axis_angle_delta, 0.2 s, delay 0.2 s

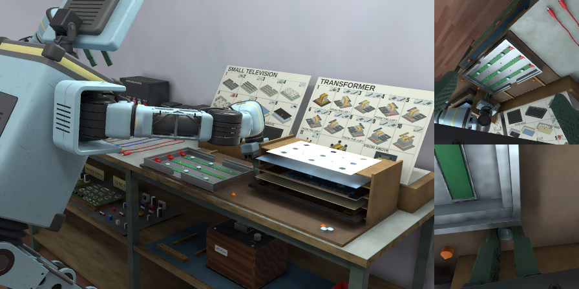R 626 -366 824, 4 -27 -96, 99 13 0, 16. L 368 191 1174, 17 -45 -88, 86 50 -9, 110. Base. Camera -547 -1266 1353, 70 66 -28, 69 -72 3

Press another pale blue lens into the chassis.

right position: -0.2 0.9 3.1; gripper: 0.9
base: 0.0 0.0 0.0
